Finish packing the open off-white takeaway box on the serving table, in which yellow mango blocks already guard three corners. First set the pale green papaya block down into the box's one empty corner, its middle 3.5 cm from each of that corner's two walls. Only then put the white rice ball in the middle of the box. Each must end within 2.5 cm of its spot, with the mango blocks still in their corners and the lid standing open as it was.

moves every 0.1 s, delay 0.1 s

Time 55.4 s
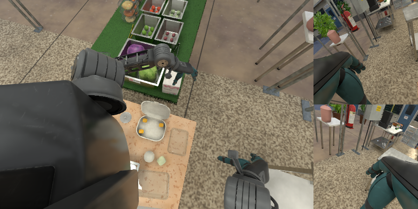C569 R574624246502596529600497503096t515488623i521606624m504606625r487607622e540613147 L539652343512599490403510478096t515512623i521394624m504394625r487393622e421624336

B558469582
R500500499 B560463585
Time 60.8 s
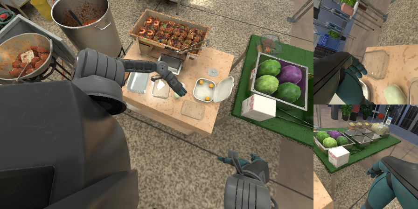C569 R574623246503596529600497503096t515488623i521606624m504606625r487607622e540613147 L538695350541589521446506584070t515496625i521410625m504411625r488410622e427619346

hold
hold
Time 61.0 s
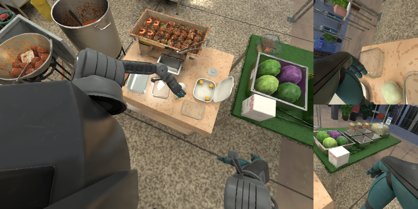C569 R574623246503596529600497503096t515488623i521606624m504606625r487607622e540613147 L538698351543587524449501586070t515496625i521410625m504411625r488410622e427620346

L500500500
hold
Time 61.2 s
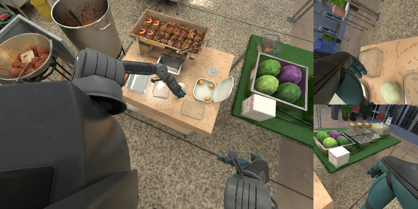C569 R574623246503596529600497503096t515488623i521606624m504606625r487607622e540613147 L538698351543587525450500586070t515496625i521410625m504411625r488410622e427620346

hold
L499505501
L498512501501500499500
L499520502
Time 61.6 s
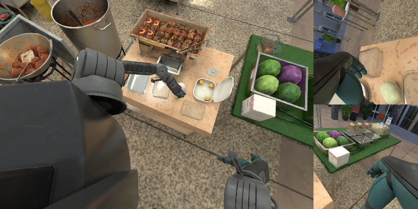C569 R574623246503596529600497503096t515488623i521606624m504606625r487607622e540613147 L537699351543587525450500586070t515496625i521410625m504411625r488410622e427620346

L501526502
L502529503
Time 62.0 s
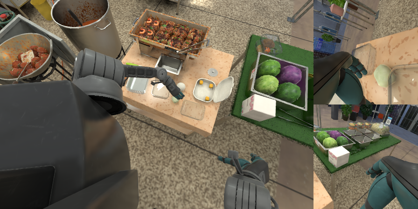C569 R574623246503596529600497503096t515488623i521606624m504606625r487607622e540613147 L538708352544586526450500586070t515496625i521410625m504411625r488410622e430625343

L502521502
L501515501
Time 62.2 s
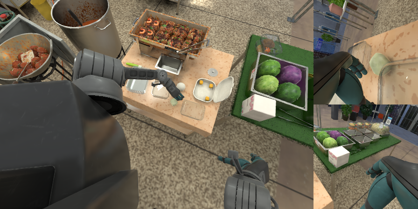C569 R574623246503596529600497503096t515488623i521606624m504606625r487607622e540613147 L538713352544586525450500586070t515496625i521410625m504411625r488410622e433627341

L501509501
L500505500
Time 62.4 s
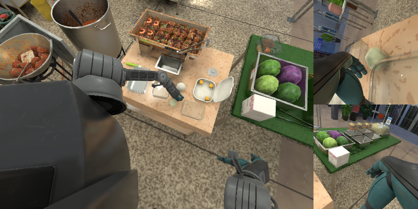C569 R574623246503596529600497503096t515488623i521606624m504606625r487607622e540613147 L539717352544586525450500586070t515496625i521410625m504411625r488410622e434629340

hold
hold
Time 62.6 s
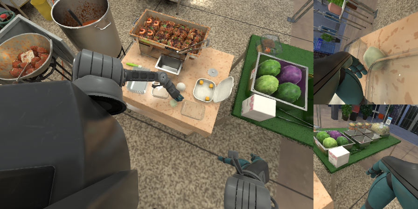C569 R574623246503596529600497503096t515488623i521606624m504606625r487607622e540613147 L539718352544586526450500586070t515496625i521410625m504411625r488410622e435630340

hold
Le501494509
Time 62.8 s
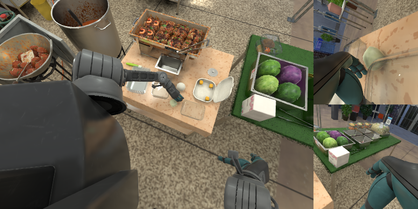C569 R574623246503596529600497503096t515488623i521606624m504606625r487607622e540613147 L539718352544586526450500586070t515496625i521410625m504411625r488410622e435630340

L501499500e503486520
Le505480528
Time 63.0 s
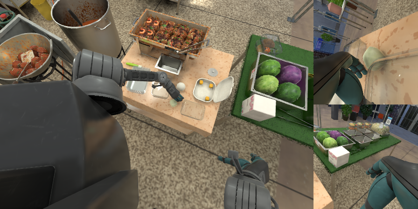C569 R574623246503596529600497503096t515488623i521606624m504606625r487607622e540613147 L539718352544586526450500586070t515496625i521410625m504411625r488410622e435629341

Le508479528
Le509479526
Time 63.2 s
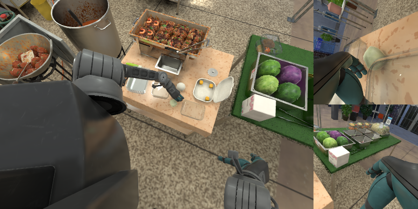C569 R574623246503596529600497503096t515488623i521606624m504606625r487607622e540613147 L539718352544586526450500586070t515496625i521410625m504411625r488410622e436625346

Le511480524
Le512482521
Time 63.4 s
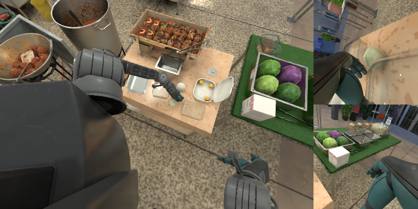C569 R574624246503596529600496503096t515488623i521606624m504606625r487607622e540613147 L539718352543586526450500586070t515496625i521410625m504411625r488410622e438621351

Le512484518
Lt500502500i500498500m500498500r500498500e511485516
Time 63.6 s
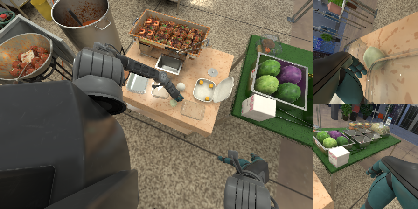C569 R574624246503596529600497503096t515488623i521606624m504606625r487607622e540613147 L539718352543586526450500586070t515496625i521410625m504411625r488410622e440617356

L500494500
L500485500r500499500
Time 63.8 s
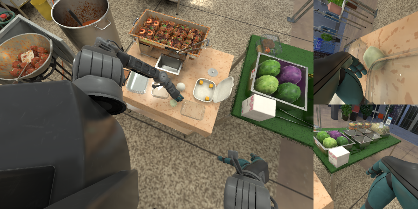C569 R574624246503596529600497503096t515488623i521606624m504606625r487607622e540613147 L539718352543586526449500586072t515497625i521409625m504410625r488409622e442614359

L500476500500496500500
L500471499500492500500
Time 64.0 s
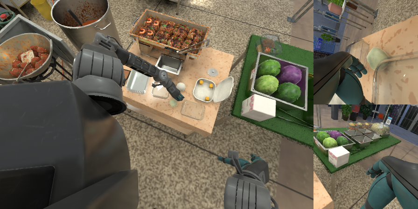C569 R574623246503596529600497503096t515488623i521606624m504606625r487607622e540613147 L539714352543586526449500586074t515498625i521409625m504409625r487408622e443611361

L502473498500487500500
L502479497499484499500
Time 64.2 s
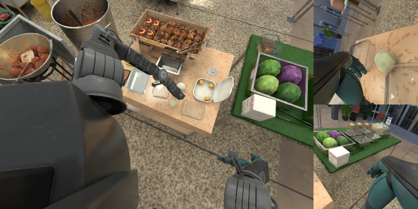C569 R574623246502596529600497503096t515488623i521606624m504606625r487607622e540613147 L538708352541586529443499582074t515498625i521409625m504409625r487408622e443605365

L502483496499481499500
L500485495500481499500e524471515
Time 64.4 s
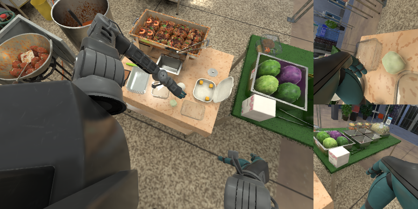C569 R574623246503596529600496503096t515488623i521606624m504606625r487607622e540613147 L539705352538586533434500575074t515498625i521409625m504409625r487408622e446597369

L500484496501481500500e521477511
L499486494500481500500
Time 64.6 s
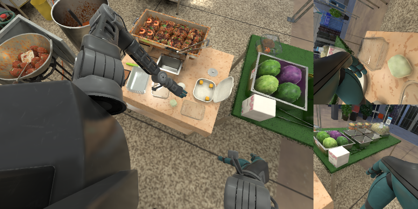C569 R574624246503596529600496503096t515488623i521606624m504606625r487607622e540613147 L539702351533586538424500565074t515498625i521409625m504409625r487408622e451591373

L497487491500480500500
L497489489500481500500
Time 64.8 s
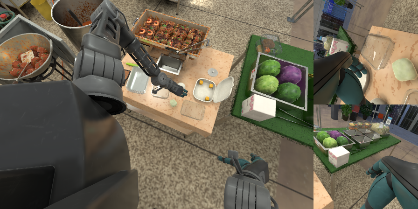C569 R574624246503596529600497503096t515488623i521606624m504606625r487607622e540613147 L538699350528586542416500554074t515498625i521409625m504409625r487408622e454588374

L497492487500481500500
L497495486500481500500
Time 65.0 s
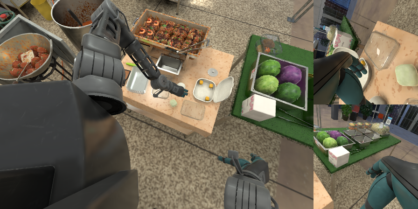C569 R574623246503596529600497503096t515488623i521606624m504606625r487607622e540613147 L537696348522586546410500543074t515498625i521409625m504409625r487408622e454588374

L496498485501480500500
L496501485501481500500
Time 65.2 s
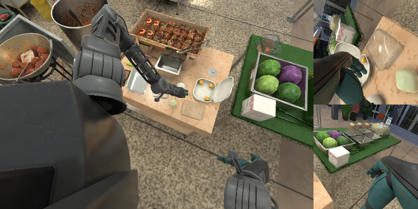C569 R574623246502596529600497503096t515488623i521606624m504606625r487607622e540613147 L536696345515586548405500530074t515498625i521409625m504409625r487408622e453592373

L496503485500481500500e484538480
L496504485500481500500e484540477
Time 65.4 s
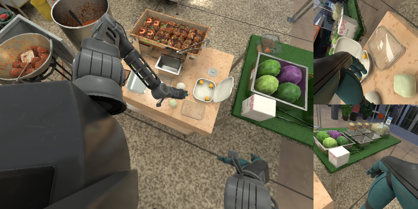C569 R574623246502596529600497503096t515488623i521606624m504606625r487607622e540613147 L535696342509586550401500517074t515498625i521409625m504409625r487408622e451598370

L495505486500480500500e487540474
L496505486501481500500
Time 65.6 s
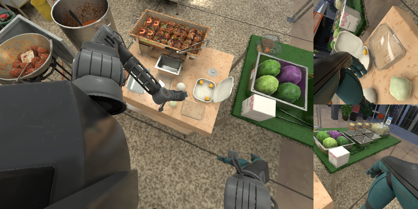C569 R574624246502596529600497503096t515488623i521606624m504606625r487607622e540613147 L534697339502586551400500503074t515498625i521409625m504409625r487408622e447606366

L497504487501482500500
L497503487500484500500
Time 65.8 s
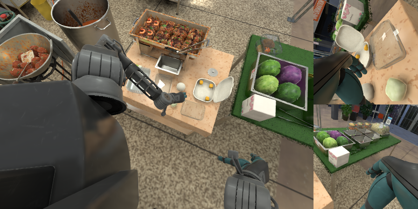C569 R574624246503596529600497503096t515488623i521606624m504606625r487607622e540613147 L533698337495586551400500490074t515498625i521409625m504409625r487408622e446613361

L497502490500487500500
L498501494500491500500
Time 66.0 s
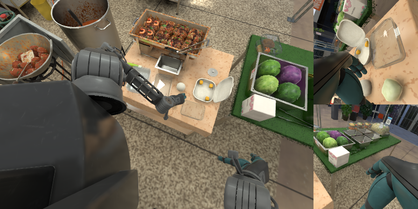C569 R574624246503596529600497503096t515488623i521606624m504606625r487607622e540613147 L532698334489586550402500479074t515498625i521409625m504409625r487408622e445619356

hold
hold
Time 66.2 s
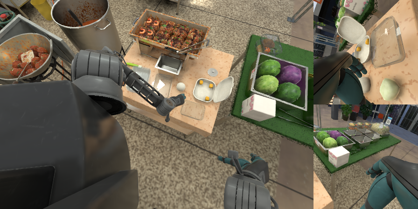C569 R574624246503596529600497503096t515488623i521606624m504606625r487607622e540613147 L532698333486586549403500474074t515498625i521409625m504409625r487408622e445622353

L500500500
hold
hold
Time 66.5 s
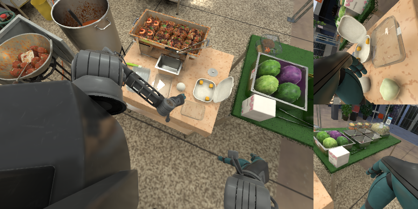C569 R574624246502596529600497503096t515488623i521606624m504606625r487607622e540613147 L532698333486586549403500474074t515498625i521409625m504409625r487408622e445623353

L501506498503500501500t500497500i500504500m500504500r500504500
L502512496506500502500
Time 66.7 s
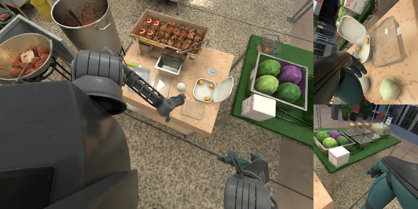C569 R574624246503596529600497503096t515488623i521606624m504606625r487607622e540613147 L532698333486586549403500474074t515498625i521409625m504409625r487408622e445623353

L503521496508500502500t500497500
L502526500509500502500t500491500i500505500m500503500
